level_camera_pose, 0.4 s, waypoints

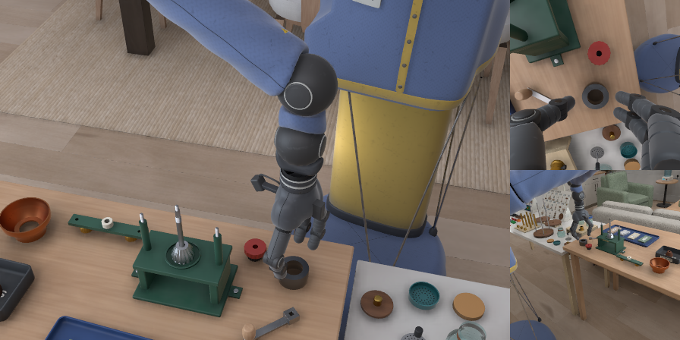R 67 852 722, 0 100 0, 56 0 83, 67, tips 0 -46 176, 15 44 178, -15 44 178. Camera 925, 0 67 74, 100 0 0
R517713431500600500556500583067t500500500i500500500m500500500

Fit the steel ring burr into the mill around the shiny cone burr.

R517724430t500499500i500499500
